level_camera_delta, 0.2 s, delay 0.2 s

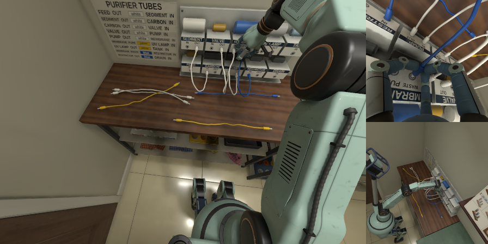R 275 375 592, -20 92 33, -98 -19 -7, 8, tips 0 -26 131, 4 0 132, -6 -1 132. Base. Head 6 60. Camera 565, 0 87 50, 100 0 0

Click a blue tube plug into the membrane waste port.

R500500504500500500511t500512493i478490477m522492478 B500500500 E500500
